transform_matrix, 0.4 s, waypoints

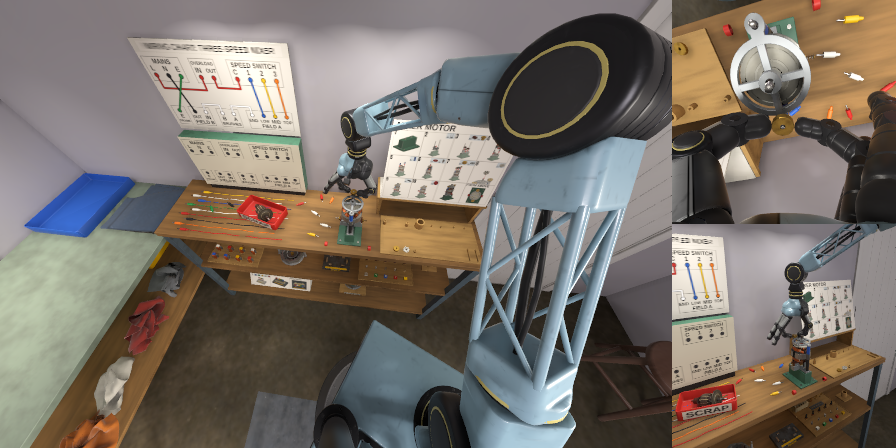R 551 499 186, 0 0 -100, -14 99 0, 24, tips 0 -26 158, 30 102 173, 0 22 160, -30 107 171. Camera 14 242 807, 50 31 -81, 53 -85 0
matrix: -0.990 -0.141 -0.002 0.551 -0.141 0.990 0.000 0.499 0.002 0.000 -1.000 0.186; gripper: 0.024; thumb: 0.000 -0.026 0.158; index: 0.030 0.102 0.173; middle: 0.000 0.022 0.160; ring: -0.030 0.107 0.171

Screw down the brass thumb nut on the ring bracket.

matrix: -0.609 -0.793 -0.002 0.550 -0.793 0.609 -0.004 0.500 0.004 -0.001 -1.000 0.185; gripper: 0.030; thumb: 0.000 -0.029 0.158; index: 0.030 0.118 0.162; middle: 0.000 0.024 0.160; ring: -0.030 0.118 0.163
